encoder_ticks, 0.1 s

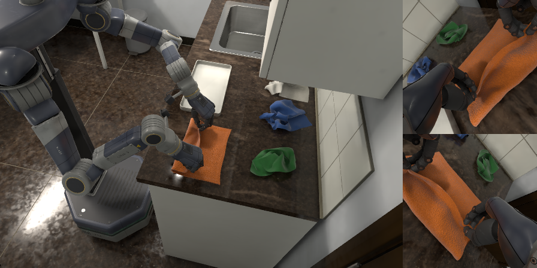R joints 31 36 -43 99 25 -90 6, 529 -163 938, -6 -2 -100, 96 27 -7, 0, tips 16 43 122, 23 57 125, 6 56 124, -10 43 56, -22 42 51. L joints 22 59 -74 92 36 -81 44, 526 20 939, -6 1 -100, -96 28 6, 0, tips 17 -44 122, 24 -55 125, 5 -52 124, -10 -42 57, -22 -41 52. Torso joints 604. Base. Camera 658 -655 1761, -11 61 -79, 97 23 3
2402,2462,1554,3171,2331,1023,2121,0,16,43,122,23,57,125,6,56,124,-10,43,56,-22,42,51,2299,2724,1208,3098,2453,1129,2551,0,17,-44,122,24,-55,125,5,-52,124,-10,-42,57,-22,-41,52,604,0,0,2048

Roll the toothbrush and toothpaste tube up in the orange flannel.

2401,2465,1555,3169,2332,1023,2121,0,16,41,123,23,57,124,6,57,124,-10,42,59,-21,40,54,2300,2734,1200,3093,2463,1133,2554,9,15,-34,124,23,-60,125,6,-60,125,-10,-40,64,-21,-39,58,604,0,0,2048
